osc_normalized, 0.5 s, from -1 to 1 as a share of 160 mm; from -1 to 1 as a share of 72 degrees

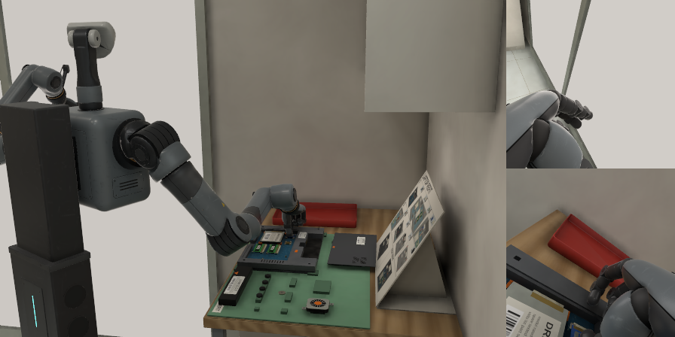R 653 -215 31, 19 7 -98, 93 32 21, 16, tips 18 24 108, 26 69 109, 6 44 75, -13 40 66. L 310 477 411, 75 -20 -63, 12 -90 43, 96, tips 17 13 122, 29 -106 123, 6 -107 125, -18 -107 121. Base. Camera -747 -1243 666, 74 63 -23, 65 -76 -3

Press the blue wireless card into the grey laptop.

[0.001, 0.006, -0.109, 0.000, 0.000, 0.000, 0.66, -0.007, 0.000, 0.001, 0.000, 0.000, 0.000, 0.000, 0.000, 0.000, 0.000, 0.000, 0.000, 0.000, 0.000, 0.000, 0.000, 0.000, 0.000, -1.00, 0.000, 0.000, 0.000, 0.000, 0.000, 0.000, 0.000, 0.000, 0.000, 0.000, 0.000, 0.000, -0.001, 0.000, -0.001]
